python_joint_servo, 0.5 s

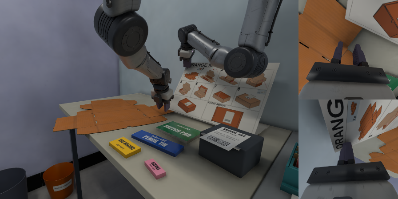R joints 1 -2 15 120 -25 -96 141, 405 -392 253, 25 -46 -85, -21 83 -52, 0. L joints 35 -9 -85 53 34 -46 -11, 400 -196 48, 17 -38 -91, -98 -17 -11, 30. Torso joints 559. Base. Camera -85 368 260, 70 -67 -23, -69 -72 1
right.servo_j([0.016, -0.031, 0.260, 2.092, -0.430, -1.683, 2.456])
right.gripper.move(0.000)
left.servo_j([0.605, -0.160, -1.475, 0.931, 0.590, -0.799, -0.188])
left.gripper.move(0.030)
torso.move(0.559)
base.move(0.000, 0.000, 0.000)

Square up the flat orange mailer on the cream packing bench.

right.servo_j([0.016, -0.031, 0.261, 2.092, -0.428, -1.682, 2.456])
right.gripper.move(0.001)
left.servo_j([0.588, -0.214, -1.488, 0.775, 0.645, -0.704, -0.307])
